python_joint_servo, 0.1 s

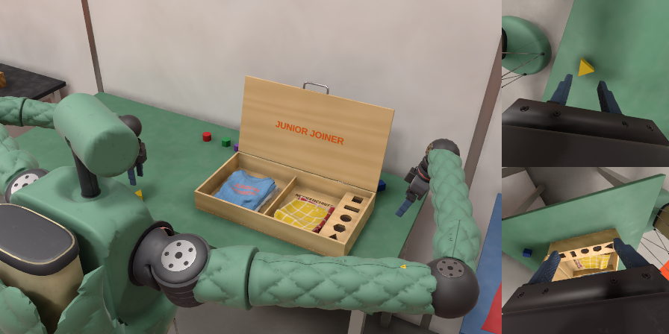R joints 109 72 -107 93 114 -84 -73, 751 -542 212, -1 34 -94, -100 -3 0, 100. L joints 113 75 -121 134 88 -79 -16, 537 361 100, 0 0 -100, 96 28 0, 48. Torso joints 602. Base. Camera -532 -788 1172, 70 44 -56, 52 -85 0
right.servo_j([1.897, 1.259, -1.868, 1.619, 1.997, -1.467, -1.277])
right.gripper.move(0.100)
left.servo_j([1.974, 1.308, -2.112, 2.338, 1.535, -1.387, -0.280])
left.gripper.move(0.048)
torso.move(0.602)
base.move(0.000, 0.000, 0.000)

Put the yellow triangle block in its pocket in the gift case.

left.servo_j([1.949, 1.306, -2.120, 2.330, 1.510, -1.368, -0.274])
